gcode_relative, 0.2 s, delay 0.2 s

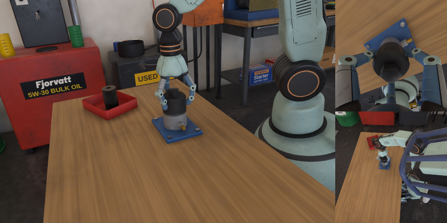R 278 -175 100, 0 0 -100, -90 -44 0, 70, tips 0 -43 146, 37 21 146, -37 23 146. Base. Camera 575 506 427, -33 -83 -44, -91 41 -8

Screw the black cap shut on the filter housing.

G91 G1 X0.1 Y-0.4 Z0.2 A0.0 B0.0 C11.7 S84.0
M100 (thumb) 0.0 -4.8 0.1
M100 (index) 4.8 3.7 0.1
M100 (middle) -5.2 1.9 0.0
